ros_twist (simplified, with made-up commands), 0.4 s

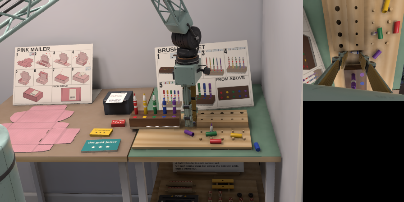R 742 -526 818, 0 0 -100, -98 20 0, 50. Base. Camera -761 -641 1519, 91 16 -38, 14 -99 -9

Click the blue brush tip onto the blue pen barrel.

twist: {linear: {x: -0.002, y: 0.002, z: -0.001}, angular: {x: 0.00, y: 0.00, z: 0.00}}
gripper: {position: 0.039}
cmd_vel: {linear: {x: 0.000, y: 0.000}, angular: {z: 0.000}}
